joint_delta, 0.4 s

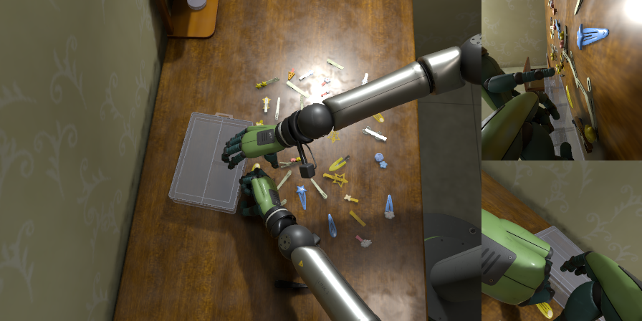R joints 59 -4 -74 39 37 -31 29, 710 103 811, 15 13 -98, 88 43 20, 96, tips 15 -13 123, 21 97 126, 4 107 125, -12 107 122, -29 105 102. L joints 48 33 -76 65 11 -2 -8, 707 170 785, 79 13 -60, -24 96 -12, 24, tips 17 -20 106, 17 -74 108, 6 -43 74, -10 -40 66, -22 -39 59. Camera 515 411 1777, 22 -29 -93, -90 -43 -7

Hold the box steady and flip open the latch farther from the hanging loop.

R503467500419590479414489t500501500i500494501m501479504l500500500 L503493497481503518503501t500500500i500500500m500500500r500500500l500500500
